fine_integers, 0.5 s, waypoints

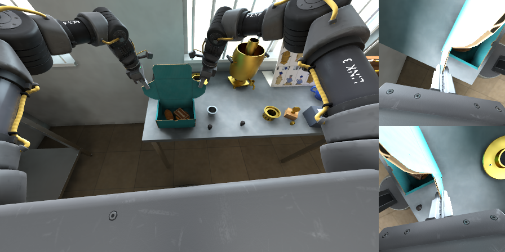R 657 -116 978, 7 20 -98, 96 -27 1, 2. L 669 167 979, 6 -20 -98, -98 -19 -2, 2. Base. Camera 120 -6 1428, 53 -5 -85, -9 -100 0
65673,-11569,97793,-23947,-18257,-2634,195,66875,16738,97884,23183,-19169,2621,168,0,0,0

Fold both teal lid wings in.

64133,-10829,97793,-27194,-13452,-3068,22,65192,15885,97884,26655,-14540,2901,0,-2,0,-11
